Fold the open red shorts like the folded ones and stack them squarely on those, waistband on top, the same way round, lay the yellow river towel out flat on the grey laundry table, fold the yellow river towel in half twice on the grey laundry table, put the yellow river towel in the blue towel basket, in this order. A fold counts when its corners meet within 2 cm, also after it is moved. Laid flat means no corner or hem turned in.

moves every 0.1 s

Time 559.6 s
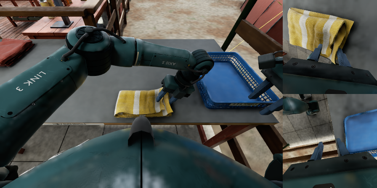C552 R581576295500600500501500600045e629537240 L519609323464593500593536499049e467539309 E500552

L507498500500500496500
L507497500500500496500
L507497500500501496500
L506497500500501496500
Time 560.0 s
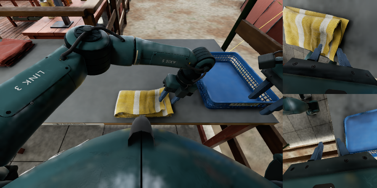C552 R581576295500600500501500600045e629537240 L522608323469595500595531498049e467539309 E500552

L505496500500500496500
L505495500500500496500
L504494500500500496500
L504493500500500496500
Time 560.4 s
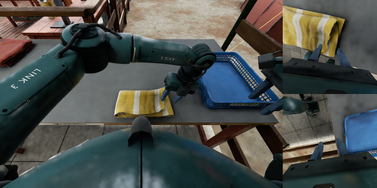C552 R581576295500600500501500600045e629537240 L524606323475597500597525498049e465538310 E500552

L503493500500500496500
L502494500500500497500
L501495500500500498500
L501497500
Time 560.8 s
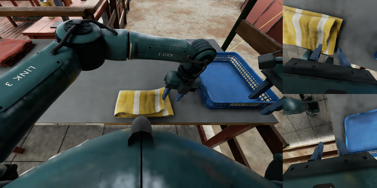C552 R581576295500600500501500600045e629537240 L525603323479598500598521498049e463536311 E500552

hold
L500500500
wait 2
R500500501500502501490 L497498500
R499500501500505502500 L494496500500500499500
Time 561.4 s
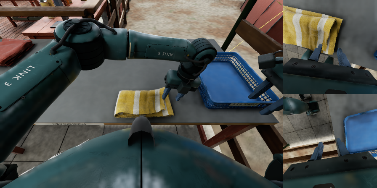C552 R581576295499600500502500600040e629537240 L525602323479598500598521498049e463536311 E500552

R499500502499506502500 L493494500
R499500502499506502500 L493493499500500499500
R498500502500507503500 L492493499
R498500502500508503500 L490493500500500499500
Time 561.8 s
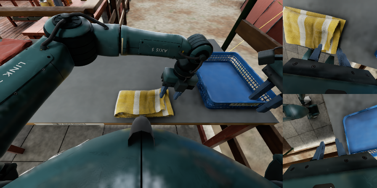C552 R580576296496600499512501599035e629537239 L522600322481598501598519498049e459534312 E500552

R498500503499508503500 L490492500
R497500504499508503500 L490492500500499499500
R497500504500509504500 L489492499500499498500
R496500504500510504500 L488493499
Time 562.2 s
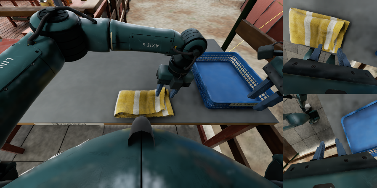C552 R579576297492600499522503597035e629537240 L518597322482598501598518499049e453532313 E500552

R496500503499510504500 L487493500499500499500
R496500504499510504500 L487494500499500499500
R496500505499511504500 L486495499500500498500
R495500505499511504500 L486496499
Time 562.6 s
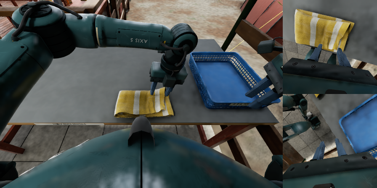C552 R577576299485599500538506592035e629538240 L511594322485599500599515499049e445530314 E500552

R494500505498511504500 L486496500500500498500
R493501506497511505500 L485497500500500498500
R492502506496510506500 L484498500500500498500
R491504506496510506500 L485498499500500498500
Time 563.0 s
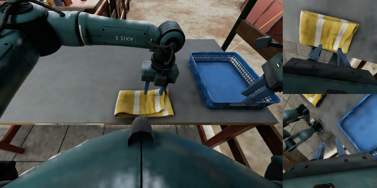C552 R575576301478598499550512585035e629537241 L506593322488599500599512498049e437530315 E500552

R490505506496511505500 L485498499500500498500
R488506506496512506500 L484498500500500498500
R487507506496512506500 L483498500500500498500
R487508506495511506500 L483498500500500498500
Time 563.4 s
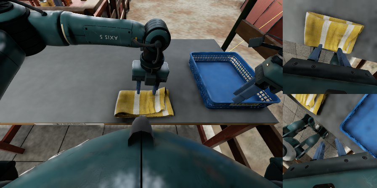C552 R570578304468595497564523573035e628537244 L498592322491600500600509498049e429529314 E500552

R486508506495511506500 L483499500500500498500
R485509507496511506500 L483499500500500498500
R484510507496511506500 L483499499499500498500
R483510507496511506500 L483499499499500498500
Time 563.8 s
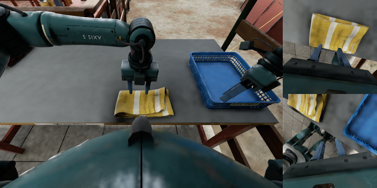C552 R563582307459591496572534560035e628537247 L491591322495600500600505498049e420530313 E500552

R482510507496511505500 L483500500500500498500e480497494
R482510507496511505500 L482499500
R482511507496511506500 L482499499500500499500
R483511507496511506500 L482499499500500498500
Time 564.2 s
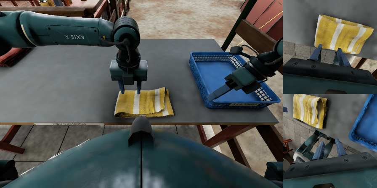C552 R556586310452587498577544546035e627538251 L484591322497600500600503498049e411529311 E500552

R483511506497511505500 L482500499500500498500
R482511507497510505500e498499509 L482500499500500498500
R482512507496509505500 L483500499500500498500
R481512507495508505500 L482500498500500498500
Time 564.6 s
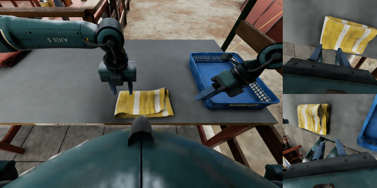C552 R548592313445583501579552531035e626539255 L476591321501600500600499498049e402530307 E500552

R480513506494508504500 L482501498500500498500
R479513506494508504500 L482500498500500497500
R480514506495507504500 L482500498
R480514506495507504500e494502517 L483500498500500498500
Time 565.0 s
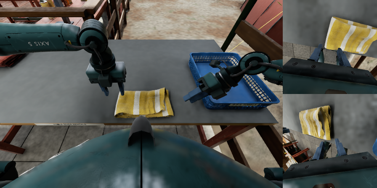C552 R541597316440580500579559519035e624541263 L469592321504600500600496498049e393532302 E500552

R480514506495507504500e493502517 L484500498500500498500
R480513505496506504500e493502516 L484500498500500498500
R481513505496505503500e493505515 L485499498
R483512505496505503500e492505515 L486500498500500499500
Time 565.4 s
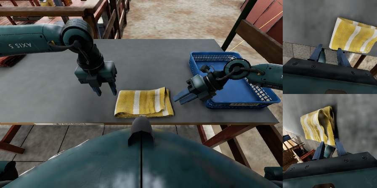C552 R531603319436576500576564506035e621541270 L462591320507600500600493498049e387532297 E500552

R484511504497505503500e492507513 L487500498
R486510504498505502500e493506511 L489500498499500498500
R492506502498503501500e496502507 L493500499
R497502501e498501503 L497500500500500500500
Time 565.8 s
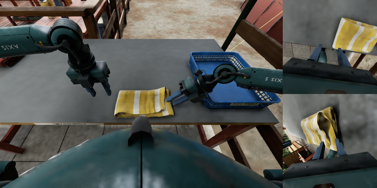C552 R526606320433574501574567499035e618543275 L457590319509600499600491498049e382533293 E500552

L500500500
hold
hold
hold
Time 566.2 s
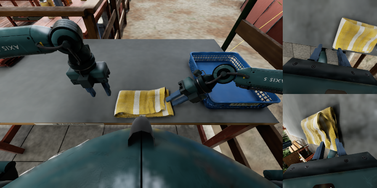C552 R526607320433574501574567498035e618544275 L457591319509600500600491498049e382533293 E500552

R499499502
R498498505
R497498507
R497498507
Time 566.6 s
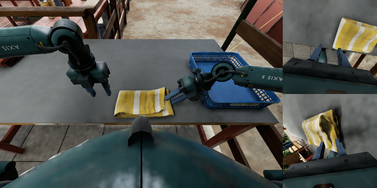C552 R525606322433574501574567498035e617544276 L457591319508600500600491498049e382533293 E500552

R496498508
R496498508501500500500
R496499508
R497499508
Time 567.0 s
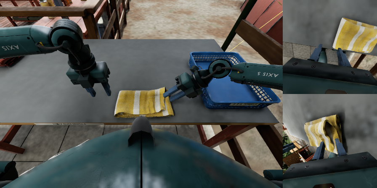C552 R523605326433574501574567499035e616544279 L457591319508600500600492498049e382533293 E500552

R496499507
R496500505
R495500504
R493501502
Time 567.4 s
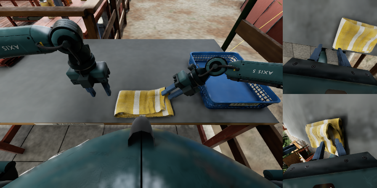C552 R521605328433574501574567499035e614544281 L457591319508600500600492498049e382533293 E500552

R491501500
R489501499
R490501499
R491501499
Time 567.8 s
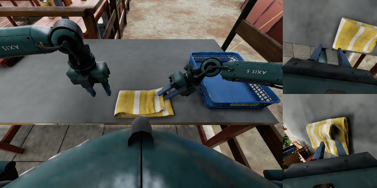C552 R518606328433574501574567499035e612544284 L457591319508600500600492498049e382533293 E500552

R492501499
R493501499
R494501499
R495500500
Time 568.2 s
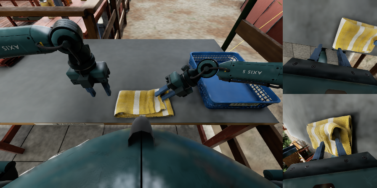C552 R515606327433574501574567499035e610544286 L457591319508600500600492498049e382533293 E500552

R497500500
hold
hold
hold
R503500501
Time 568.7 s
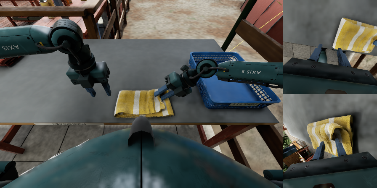C552 R514606327433574501574567499035e610544286 L457591319509600500600491498049e382533293 E500552

R506500501
R508500502
R507500501
R507500502
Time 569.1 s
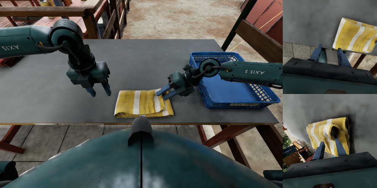C552 R517606328433574502574567499035e611544284 L457591319509600500600491498049e382533293 E500552

R506500502
R506500502
R504499501
R503499501
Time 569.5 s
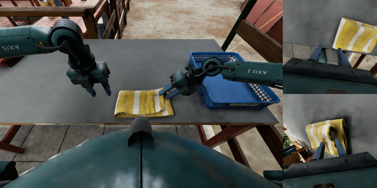C552 R519606329433574501574567499035e612545283 L457591319508600500600491498049e382533293 E500552

R502500501
R501501503
R499501504
R497500506
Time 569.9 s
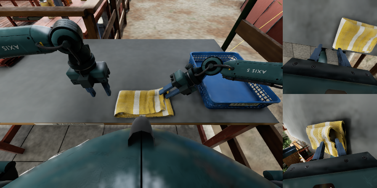C552 R519606330433574501574567499035e612545283 L457591319508600500600492498049e382533293 E500552

R497500507
R497500507
R497501506
R497501504
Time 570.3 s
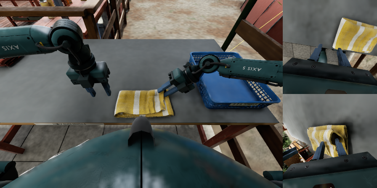C552 R518606333433574501574567499035e610545286 L457591319508600500600492498049e382533293 E500552

R496501502
R494501501e496496505
R493501500
R493500500
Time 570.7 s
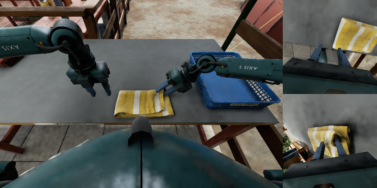C552 R515607333433574501574567499035e609544288 L457591319508600500600491498049e382533293 E500552

R493500499
R494500498
R496500497
R498500497
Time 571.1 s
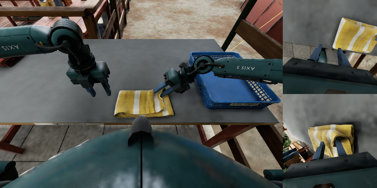C552 R513607332433574501574567499035e608544289 L457591319508600500600492498049e382533293 E500552

R499500496
R500500494
R501500494
R501500496
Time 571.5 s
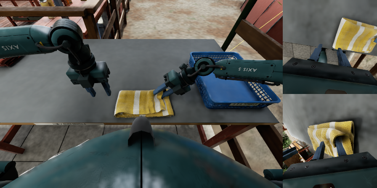C552 R513607330433574502574567499034e608544288 L457591319509600500600491498049e382533293 E500552

hold
hold
hold
R499499501500500501500
R499498501499500502500
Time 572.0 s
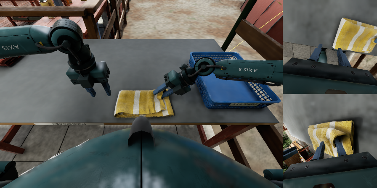C552 R513606330433574501574567499035e609544288 L457591319509600500600491498049e382533293 E500552

R499497502499500503500
R500496502500500503500
R500497502500500503500
R499497501500500503500
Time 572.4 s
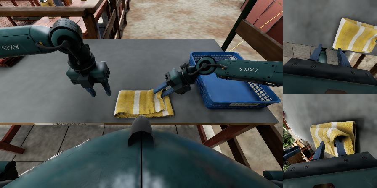C552 R513605331429571501571571499035e609545287 L457591319509600500600491498049e382533293 E500552

R499497501500500503500
R500496501500500504500
R500496500500500504500
R500497500500500504500
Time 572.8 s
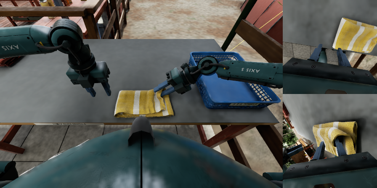C552 R513603331426567501567574499035e610547286 L457591319508600500600491498049e382533293 E500552

R499497500500500504500
R500496499500500503500
R500496499500500503500
R500496498500500504500
